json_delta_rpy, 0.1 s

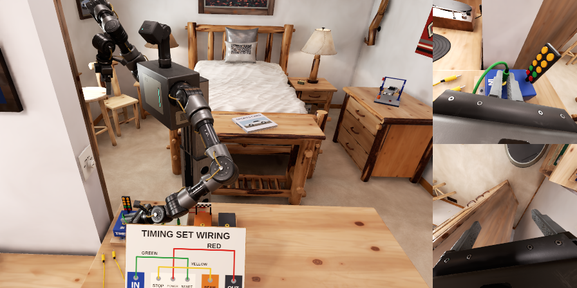R 332 -93 1381, 6 -28 -96, 13 95 -27, 110. L 465 334 918, 54 -73 -41, -80 -59 0, 12. Base. Camera 658 1229 1796, -53 -68 -51, -80 60 2

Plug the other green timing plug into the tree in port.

{"left": {"position": {"x": 0.0, "y": 0.1, "z": -1.3}, "grip": 0.00}}
